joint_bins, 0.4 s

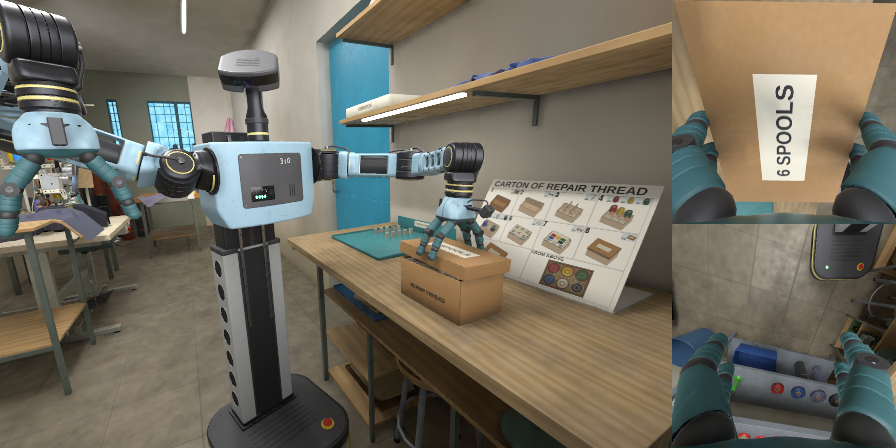R joints 31 114 -12 110 -63 101 104, 335 -441 295, 0 0 -100, 0 100 0, 112, tips 19 -66 131, 19 66 131, -19 66 131, -19 -66 131. L joints 85 41 -81 80 90 -96 114, 537 216 127, -6 -5 -100, -27 -96 7, 112, tips 19 79 123, 19 -79 123, -19 -79 123, -19 79 123. Torso joints 671. Base. Camera 886 -449 354, -74 64 -20, 67 75 -5

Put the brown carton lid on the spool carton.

128 128 128 128 128 128 128 255 128 128 128 128 128 128 128 128 128 128 128 128 127 131 126 140 121 133 136 255 128 128 128 128 128 128 128 128 128 128 128 128 128 128 128 128
